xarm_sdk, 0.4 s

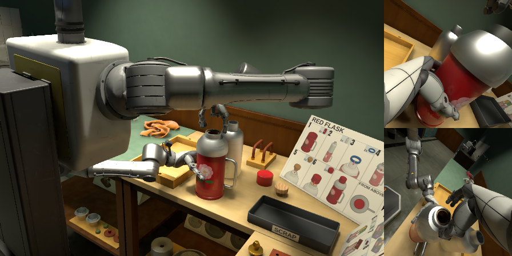R 549 -76 282, 0 0 -100, -6 100 0, 73, tips 11 6 134, 26 96 136, 7 95 136, -11 43 71. L 549 -73 101, 19 -92 -34, -98 -20 0, 104, tips 9 12 132, 26 -110 134, 7 -110 135, -10 -109 131. Base. Camera -387 -760 752, 71 59 -38, 65 -76 3
right.set_servo_cartesian([549.1, -76.3, 281.8, -179.8, 0.0, -176.8])
right.set_gripper_position(602)
right.move_thumb(11.2, 5.8, 134.0)
right.move_index(25.6, 95.6, 135.9)
right.move_middle(6.5, 95.2, 135.6)
right.move_ring(-10.7, 43.0, 71.3)
left.set_servo_cartesian([549.1, -73.0, 101.1, 179.6, -69.9, -77.9])
left.set_gripper_position(850)
left.move_thumb(8.6, 11.8, 132.0)
left.move_index(25.5, -110.4, 134.2)
left.move_middle(7.2, -110.4, 135.3)
left.move_ring(-10.3, -109.4, 131.4)
base.move(0.0, 0.0, 0.0)

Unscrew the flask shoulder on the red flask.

right.set_servo_cartesian([549.4, -76.1, 263.6, -179.8, 0.1, -176.9])
right.set_gripper_position(310)
right.move_thumb(14.4, 22.6, 134.0)
right.move_index(25.6, 79.4, 135.9)
right.move_middle(6.5, 77.2, 135.6)
right.move_ring(-10.6, 43.0, 71.4)
left.set_servo_cartesian([549.2, -73.3, 100.7, 180.6, -69.9, -78.8])
left.set_gripper_position(742)
left.move_thumb(8.6, -29.2, 133.0)
left.move_index(23.2, -72.1, 137.0)
left.move_middle(5.2, -90.7, 135.1)
left.move_ring(-10.4, -100.4, 132.6)
